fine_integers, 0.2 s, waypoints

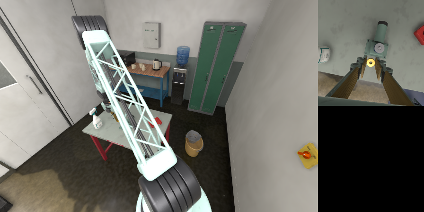R 676 -505 163, 1 -16 -99, -100 -9 0, 29. Camera 11 129 981, 28 -73 -62, -93 -36 0
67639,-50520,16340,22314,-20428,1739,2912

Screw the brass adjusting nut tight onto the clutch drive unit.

67030,-52476,16758,24790,-18896,445,1954
